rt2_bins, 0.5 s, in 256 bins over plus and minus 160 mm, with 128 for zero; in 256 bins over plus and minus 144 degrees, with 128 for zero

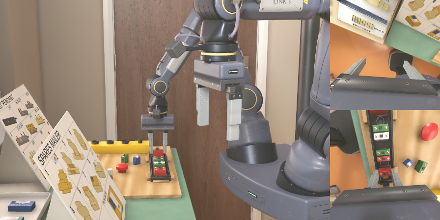R 303 -357 59, 0 0 -100, 95 -30 0, 35. L 449 369 317, 0 0 -100, 0 -100 0, 110. Base. Camera 841 1131 523, -35 -92 -20, -93 36 0

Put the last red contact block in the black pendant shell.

0 128 128 121 128 128 128 198 128 128 128 128 128 128 0 128 128 128
